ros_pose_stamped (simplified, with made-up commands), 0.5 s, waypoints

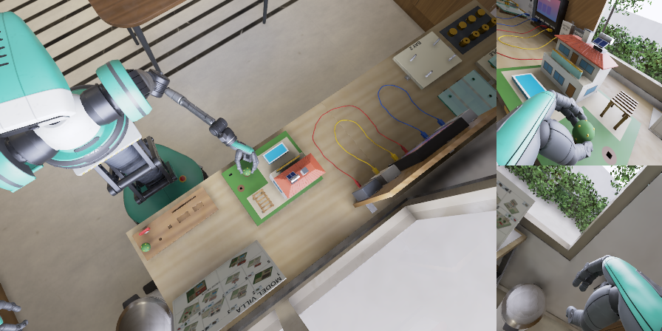R 436 -401 360, 19 -1 -98, 98 0 19, 32, tips 15 23 124, 23 70 125, 7 71 125, -10 40 66, -22 39 59. L 399 425 67, 74 -43 -53, -49 -87 1, 29, tips 16 -23 124, 24 -67 125, 6 -68 125, -10 -43 55, -22 -42 51. Base. Camera 639 253 1261, -21 15 -97, 58 82 1
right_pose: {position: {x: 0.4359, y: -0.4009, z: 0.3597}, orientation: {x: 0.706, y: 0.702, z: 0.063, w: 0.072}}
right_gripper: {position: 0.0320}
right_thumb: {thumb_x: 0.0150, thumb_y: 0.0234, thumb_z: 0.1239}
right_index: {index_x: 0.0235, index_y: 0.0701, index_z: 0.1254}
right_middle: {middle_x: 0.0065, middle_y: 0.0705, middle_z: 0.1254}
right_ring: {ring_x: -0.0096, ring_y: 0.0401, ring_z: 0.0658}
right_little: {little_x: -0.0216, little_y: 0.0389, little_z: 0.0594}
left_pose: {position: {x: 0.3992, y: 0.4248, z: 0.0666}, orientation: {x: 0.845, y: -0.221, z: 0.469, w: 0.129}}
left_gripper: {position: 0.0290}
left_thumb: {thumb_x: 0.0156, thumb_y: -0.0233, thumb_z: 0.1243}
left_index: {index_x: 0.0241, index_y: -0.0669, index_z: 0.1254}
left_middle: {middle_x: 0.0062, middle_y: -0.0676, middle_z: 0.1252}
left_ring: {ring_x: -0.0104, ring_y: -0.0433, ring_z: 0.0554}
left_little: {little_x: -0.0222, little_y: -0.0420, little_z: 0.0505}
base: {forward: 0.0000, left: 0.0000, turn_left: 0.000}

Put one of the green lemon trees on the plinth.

right_pose: {position: {x: 0.4361, y: -0.4009, z: 0.3597}, orientation: {x: 0.706, y: 0.702, z: 0.063, w: 0.072}}
right_gripper: {position: 0.0318}
right_thumb: {thumb_x: 0.0150, thumb_y: 0.0235, thumb_z: 0.1239}
right_ring: {ring_x: -0.0096, ring_y: 0.0400, ring_z: 0.0658}
right_little: {little_x: -0.0215, little_y: 0.0389, little_z: 0.0595}
left_pose: {position: {x: 0.3993, y: 0.4247, z: 0.0656}, orientation: {x: 0.846, y: -0.221, z: 0.468, w: 0.129}}
left_gripper: {position: 0.0344}
left_thumb: {thumb_x: 0.0157, thumb_y: -0.0199, thumb_z: 0.1246}
left_index: {index_x: 0.0242, index_y: -0.0693, index_z: 0.1256}
left_middle: {middle_x: 0.0063, middle_y: -0.0699, middle_z: 0.1255}
left_ring: {ring_x: -0.0106, ring_y: -0.0435, ring_z: 0.0553}
left_little: {little_x: -0.0217, little_y: -0.0420, little_z: 0.0504}
base: {forward: 0.0001, left: -0.0001, turn_left: 0.000}
